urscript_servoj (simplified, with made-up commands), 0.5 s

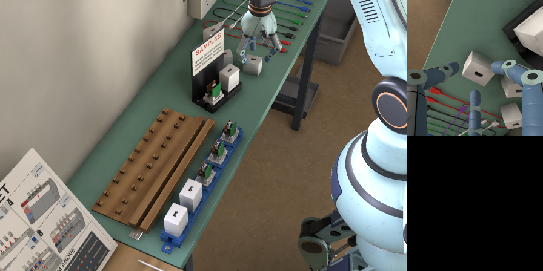R joints 42 29 111 8 35 -40, 331 -313 65, 0 0 -100, 99 -15 0, 52, tips 0 -34 146, 30 17 146, -29 17 146. Torso joints 292. Base. Camera 215 805 1031, 15 -63 -76, -97 -23 0
servoj([0.7357, 0.5099, 1.9332, 0.1373, 0.6165, -0.6908])
rq_move(161)
set_thumb([0.000, -0.034, 0.146])
set_index([0.030, 0.017, 0.146])
set_middle([-0.029, 0.017, 0.146])
set_torso([0.292])
set_base([0.000, 0.000, 0.0000])

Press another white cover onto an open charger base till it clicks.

servoj([0.7315, 0.5561, 1.9332, 0.1458, 0.5697, -0.6896])
rq_move(175)
set_thumb([0.000, -0.030, 0.146])
set_index([0.026, 0.015, 0.146])
set_middle([-0.025, 0.015, 0.146])
